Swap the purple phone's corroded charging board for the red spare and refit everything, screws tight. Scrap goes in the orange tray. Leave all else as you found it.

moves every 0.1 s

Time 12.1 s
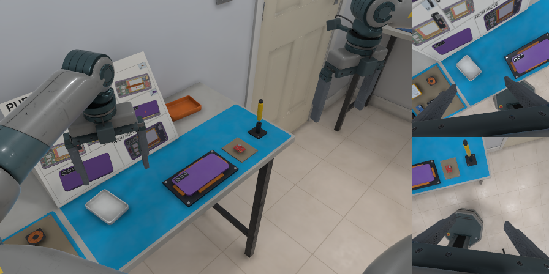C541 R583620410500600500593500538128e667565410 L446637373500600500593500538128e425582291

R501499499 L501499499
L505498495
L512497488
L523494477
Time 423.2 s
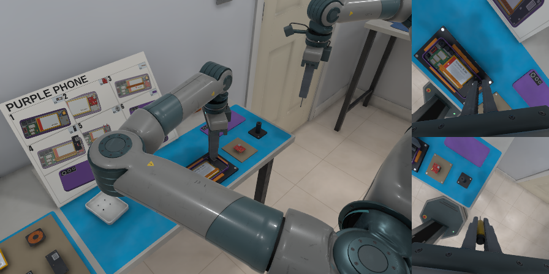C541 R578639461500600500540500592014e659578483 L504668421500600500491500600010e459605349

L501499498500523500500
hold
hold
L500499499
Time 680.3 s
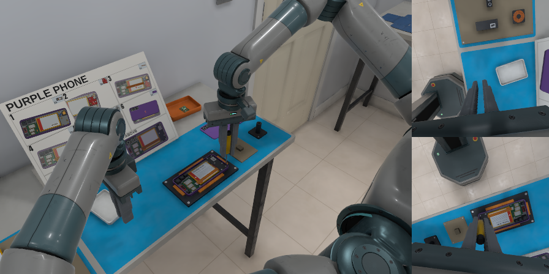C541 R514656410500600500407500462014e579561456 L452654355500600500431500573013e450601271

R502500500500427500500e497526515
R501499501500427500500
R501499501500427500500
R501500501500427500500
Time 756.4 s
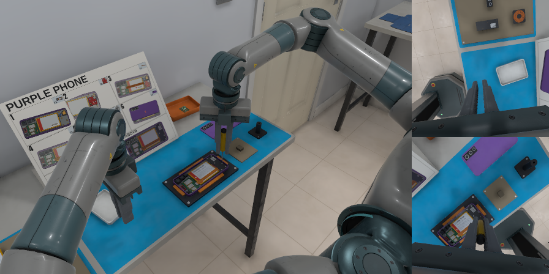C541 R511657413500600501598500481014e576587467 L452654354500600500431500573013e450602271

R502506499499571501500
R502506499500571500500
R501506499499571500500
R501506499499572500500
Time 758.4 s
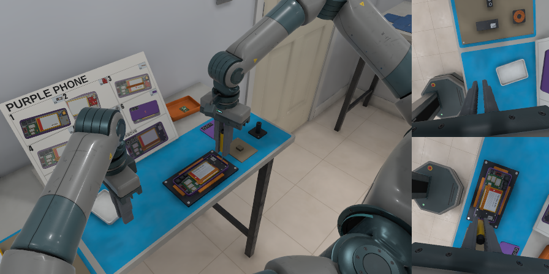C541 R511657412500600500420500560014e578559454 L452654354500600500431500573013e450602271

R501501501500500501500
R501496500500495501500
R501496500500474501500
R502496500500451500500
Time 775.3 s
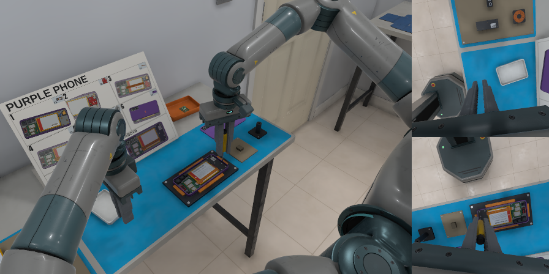C541 R511657412500600500404500472014e578569461 L452654354500600500431500573013e450602271

R499506500500575501500e499480487
R499506500500575501500e499480486
R500506501500566501500e499482487
R500506501500543501500
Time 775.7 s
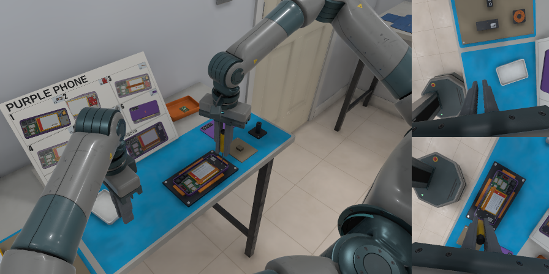C541 R511657412500600500415500552014e578561456 L452654354500600500431500573013e450602271

R500506501500521501500
hold
hold
hold
R501501501500500501500
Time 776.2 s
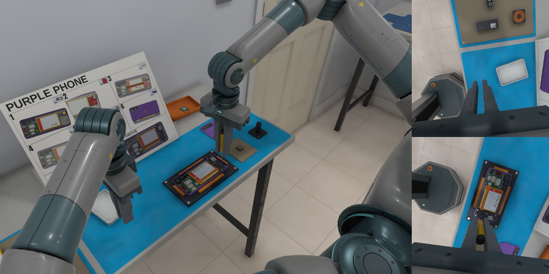C541 R511657412500600500420500560014e578559454 L452654354500600500431500573013e450602271

R501496501500495501500
R501496500500474501500
R502496500500451500500
R503498499500434500500
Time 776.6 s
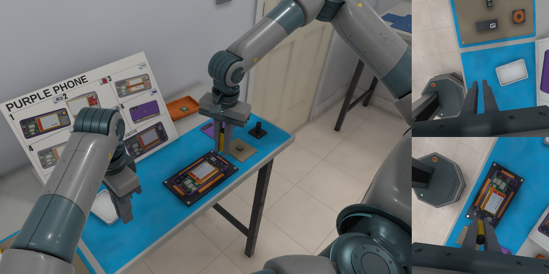C541 R510657412500600500407500537014e578562457 L452654354500600500431500573013e450602271

R503499500501428500500
R502499500501427500500
R502499501500427500500
R502499501500427500500e498523510
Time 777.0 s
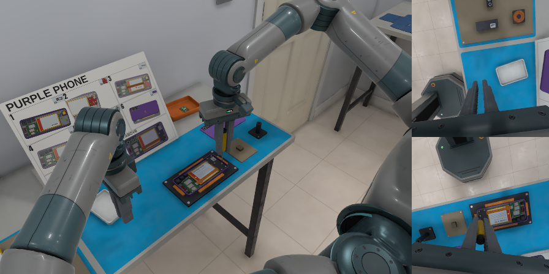C541 R511656412500600500412500453014e578570461 L452654354500600500431500573013e450601271

R502500501500427500500
R502500500500428500500
R501500500500429500500
R501500501500429500500e498519507
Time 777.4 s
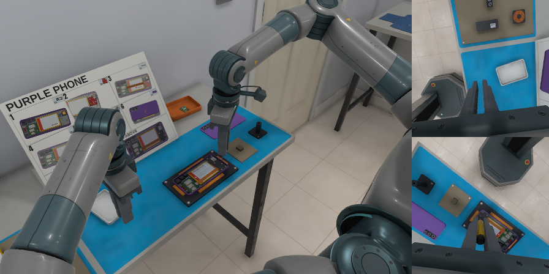C541 R511656412500600500480500402014e577578465 L452654354500600500431500573013e450602271

R501500501500430500500
R501499501500430501500
R502499500500430500500
R501499501500430500500
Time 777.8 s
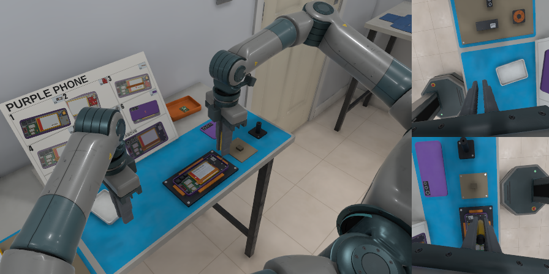C541 R511656413499600500561500421014e577584467 L452654354500600500431500573013e450602271

R501500500501430500500e496515502
R500500500501430500500
R500500500500430500500
R501499500500430500500
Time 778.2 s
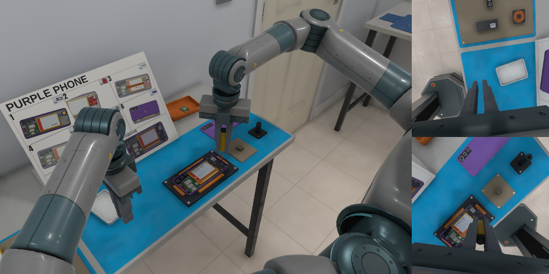C541 R511657413500600500600500493014e576589468 L452654354500600500431500573013e450602271

R501499500500430500500e497513501
R501499500501430500500
R501499499501430500500
R501500499501430500500
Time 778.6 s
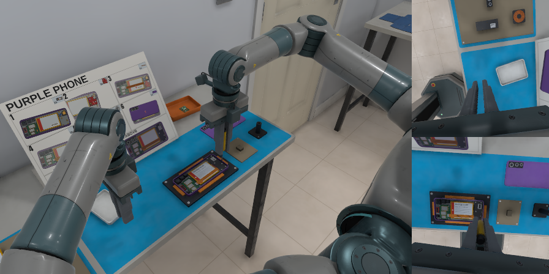C541 R510656413500600500571500570014e575593468 L452654354500600500431500573013e450602271

R501500499500430500500
R501501499500437500500e497510500
R501504500500458500500
R501507500501487500500
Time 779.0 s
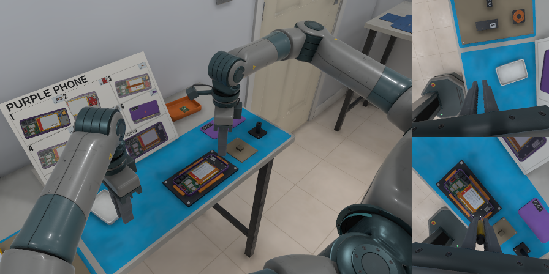C541 R510657413500600500504500600014e575597468 L452654355500600500431500573013e450601271

R501506500500522500500
R502506501500549500500
R502506501499565500500
R502506501499570500500e502494500
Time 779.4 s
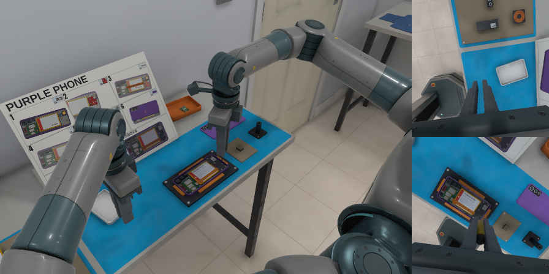C541 R510657413500600500545500589014e575595468 L452654354500600500431500573013e450602271

R502506500499571500500e502493500
R502506500500572500500e501493499
R502506500500572500500e501493499
R502505500499572501500e502491499
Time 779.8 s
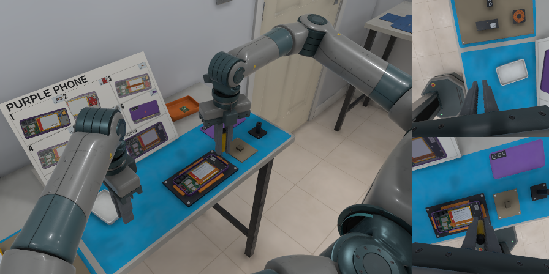C541 R511657413500600501597500525014e575591468 L452654354500600500431500573013e450602271

R502505500499571501500
R502505499499571501500
R502505499499572501500
R501505499499572501500
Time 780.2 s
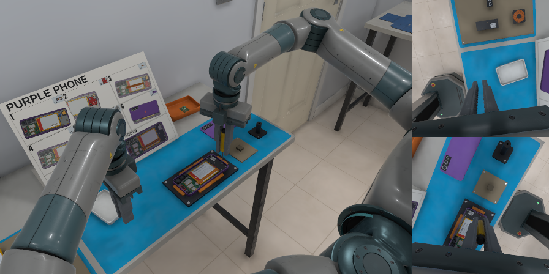C541 R511657413500600500583500444014e576587467 L452654354500600500431500573013e450602271

R501505499499572501500e501489497
R501505499499571500500e500488496
R501505499500571501500e501487496
R500505499500572501500e500487495
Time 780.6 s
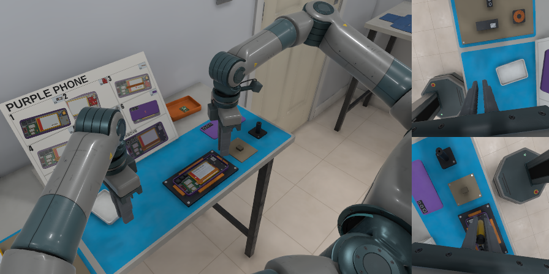C541 R511657413500600500512500401014e577582466 L452654354500600500431500573013e450602271

R500505499500572501500e501488496
R500505499500572501500e500486494
R500505499500572501500e500486494
R500505500500572501500e500484493
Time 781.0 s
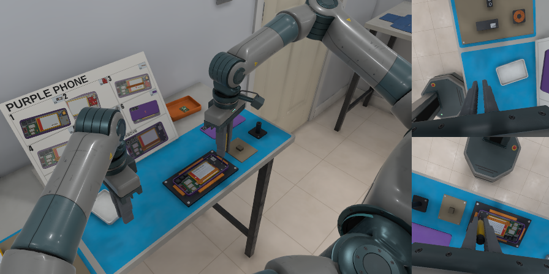C541 R511657412500600500433500426014e577576464 L452654354500600500431500573013e450602271

R500505500500572501500e500484492
R500505500500573501500e500483491
R500505500500574501500e499482489
R500505501500575500500e499480488
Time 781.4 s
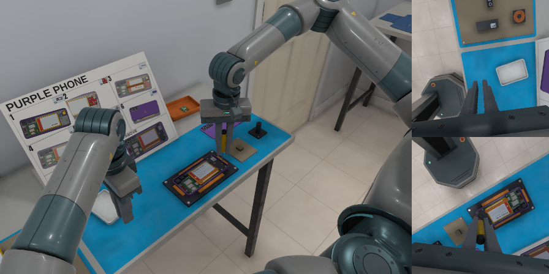C541 R511657412500600500400500503014e578569461 L452654354500600500431500573013e450602271

R500505501500568500500
R500505501500545500500
R501505501500522500500
hold
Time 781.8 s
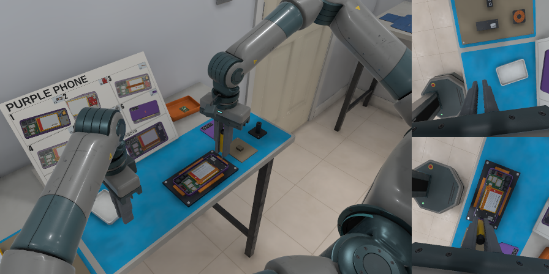C541 R510657412500600500419500559014e578564457 L452654354500600500431500573013e450602271

hold
hold
R501500500501500501500
R501496500501495501500
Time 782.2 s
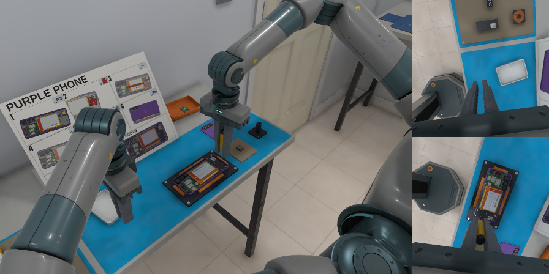C541 R510657412500600500420500560014e578563457 L452654354500600500431500573013e450602271

R501496500501474500500
R502496500500451500500
R503498500500435500500
R503498500500429500500
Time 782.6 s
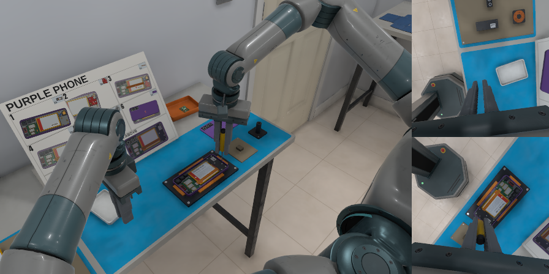C541 R511657412500600500401500517014e578567460 L452654354500600500431500573013e450602271

R502499500500427500500
R502500500500426500500
R502500500500427500500e498520508
R502500501500429500500
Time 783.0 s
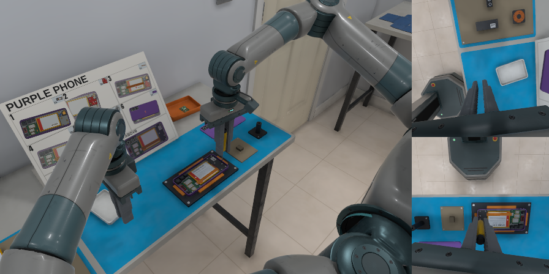C541 R511657412500600500425500434014e578575464 L452654354500600500431500573013e450602271

R502499501500430501500
R501499501500430501500
R502500501500430500500
R501500500501430500500
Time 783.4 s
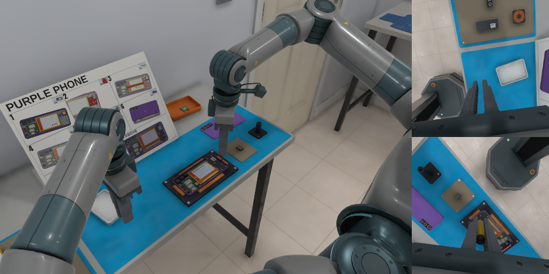C541 R511657413499600500500500400014e577582466 L452654354500600500431500573013e450602271

R501499500501430500500e496517503
R501499500500430500500
R501499500500430500500e497514502
R501500501500430500500
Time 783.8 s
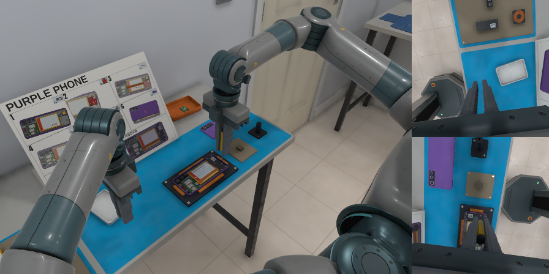C541 R511656413500600500575500434014e576587467 L452654354500600500431500573013e450602271

R501500501500430500500
R501499500500430500500
R500500500501430500500e496511500
R500499500501430500500
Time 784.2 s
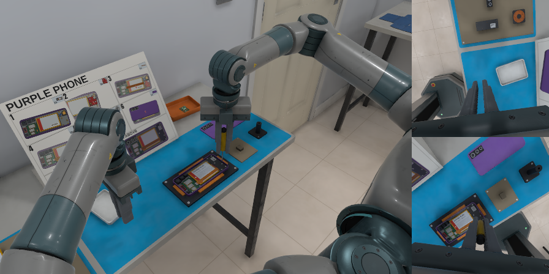C541 R511657413500600500599500512014e576592468 L452654354500600500431500573013e450602271

R501500499501430500500
R501499499500430500500
R501499499500430500500
R501499500500430500500
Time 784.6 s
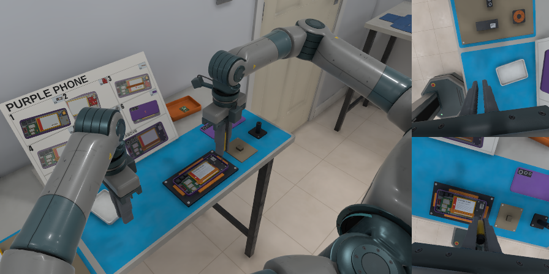C541 R510657413500600500556500583014e575596468 L452654354500600500431500573013e450602271

R501501499501435500500
R501505499501456500500
R501509499501478500500
R501507500
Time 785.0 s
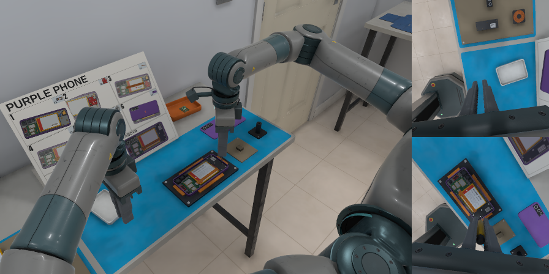C541 R510657412500600501500499600014e574599468 L452654354500600500431500573013e450602271

hold
R501507501499500500500
hold
hold
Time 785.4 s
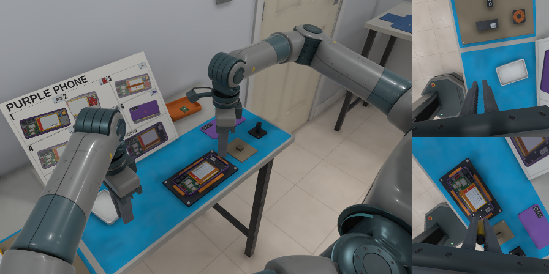C541 R510657412500600500498500600014e574599468 L452654354500600500431500573013e450602271

R501507501500524500500e501500501
R501507501500547500500e502496501
R502507501500564500500e503493501
R502507501500568501500
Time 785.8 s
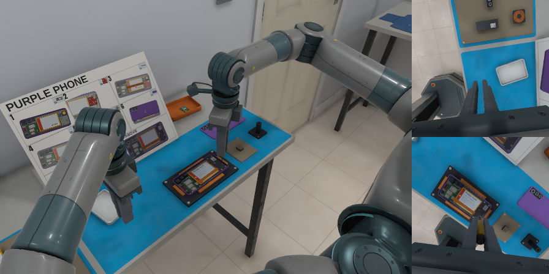C541 R510657413500600500540500592014e574597468 L452654354500600500431500573013e450602271

R502507501500569501500
R502507501499570500500
R502507501499570500500
R502507500499568500500
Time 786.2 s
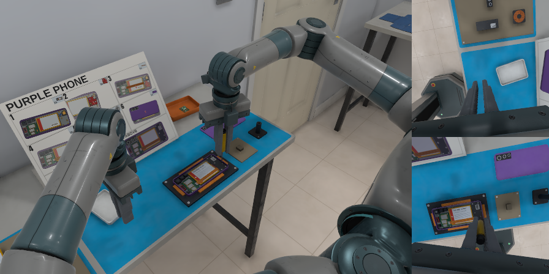C541 R510657413499600500594500533014e575594468 L452654354500600500431500573013e450602271

R502507500500555500500
R501499500500491500500
hold
hold
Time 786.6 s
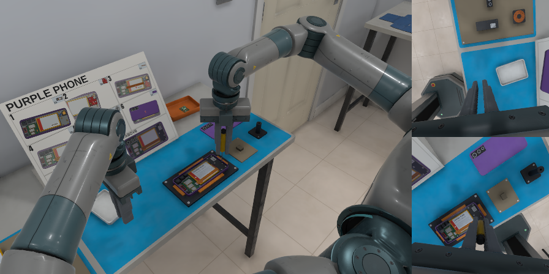C541 R510657413500600500599500511014e575594468 L452654354500600500431500573013e450602271

hold
hold
R501503500
R501507500500504500500
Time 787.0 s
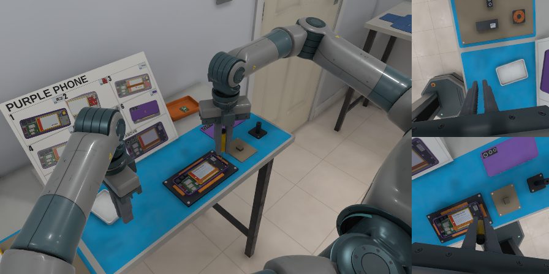C541 R510657413500600500598500521014e575594468 L452654354500600500431500573013e450602271

R501507500500523500500
R502507500500546500500
R502507500499562500500e502494500
R502507500499568500500e503491500
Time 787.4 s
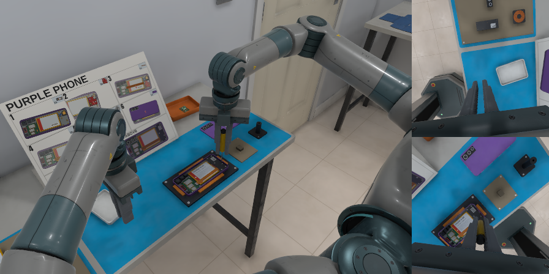C541 R510657413500600501598501479014e575592468 L452654354500600500431500573013e450602271

R502507500499569500500
R502507500500569500500
R502507499500570500500
R502507499500571500500
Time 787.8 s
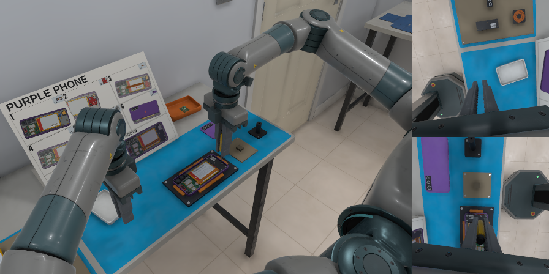C541 R511657413500600501551501414014e576588467 L452654354500600500431500573013e450602271

R502507499500556500500
R502507500499532500500
hold
hold
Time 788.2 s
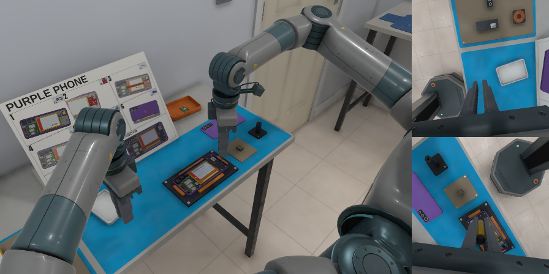C541 R511657413500600500505500400014e576586467 L452654354500600500431500573013e450602271

R502507500500501500500
hold
hold
R501503500500499500500
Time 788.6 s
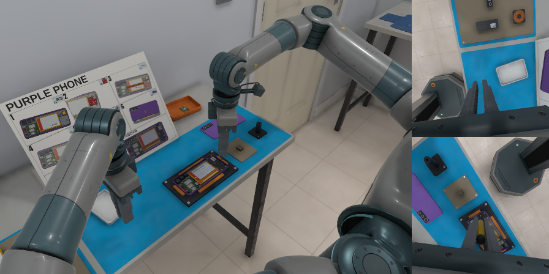C541 R511657413499600500504500400014e576585467 L452654354500600500431500573013e450602271

R501500500500497500500
R501499500500496500500
R502498500500495500500
R502498500500494500500
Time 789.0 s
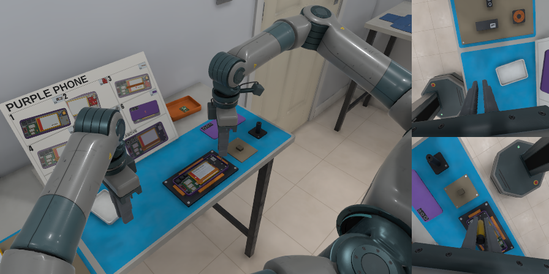C541 R511657413500600500508500400014e576586467 L452654355500600500431500573013e450602271

R502497500500494500500
R502496500
R501495500500495500500
R500495500500480500500
